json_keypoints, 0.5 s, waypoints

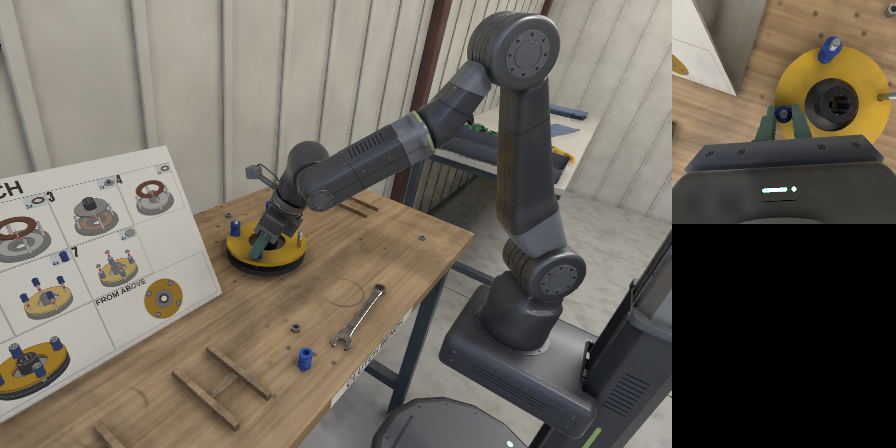R 553 312 66, 38 16 -91, 39 -92 0, 21. Base. Camera 71 816 536, 45 -75 -49, -81 -57 13
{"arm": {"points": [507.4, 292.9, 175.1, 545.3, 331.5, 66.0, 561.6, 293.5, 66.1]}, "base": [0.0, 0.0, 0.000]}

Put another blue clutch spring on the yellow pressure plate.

{"arm": {"points": [508.2, 292.7, 171.6, 543.5, 337.8, 62.6, 565.3, 287.1, 62.7]}, "base": [0.1, 0.0, 0.000]}
